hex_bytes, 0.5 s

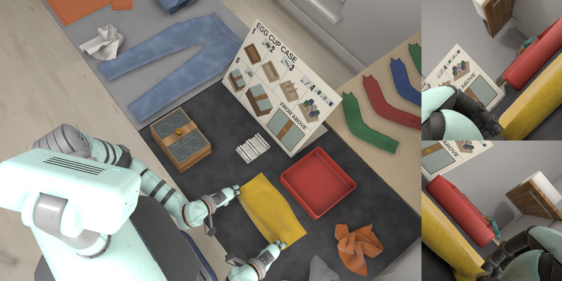R 211 1207 195, 44 84 32, 67 -54 50, 0, tips 14 38 102, 18 49 104, 4 47 104. L 81 1207 371, 44 84 32, -67 55 -50, 0, tips 14 -37 102, 17 -48 104, 4 -48 104. Base. Camera 1228, 0 90 43, 100 0 0

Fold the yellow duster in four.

8008657818EB7FE80EFFC8008008008008008008008008007FE7A578270F7EC80DFFF800800800800800800800800800800800800
